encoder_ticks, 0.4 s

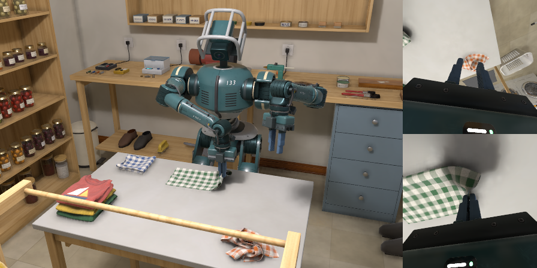R joints 99 -9 -111 70 106 -72 74, 447 113 851, 1 1 -100, -1 100 1, 3. L joints 105 48 -83 72 88 -97 -15, 578 343 1064, 25 0 -97, 62 77 16, 31. Torso joints 327. Base. Camera 1778 491 1661, -86 -30 -41, -32 95 -2
3174,1947,790,2843,3257,1227,2891,3,3239,2593,1106,2869,3048,941,1874,31,327,0,0,2048

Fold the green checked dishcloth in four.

3176,1953,789,2850,3261,1233,2889,0,3237,2595,1105,2872,3047,943,1875,31,329,0,0,2048
